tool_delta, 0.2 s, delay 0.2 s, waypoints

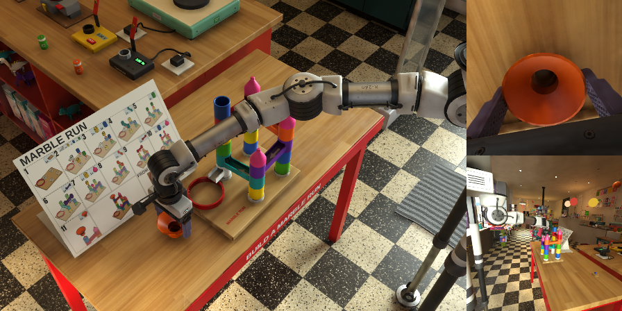R -158 1096 745, 0 100 0, -76 0 65, 86. Base. Camera 1145, 0 74 67, 100 0 0

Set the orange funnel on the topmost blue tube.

R482497427500500500490 B500500500
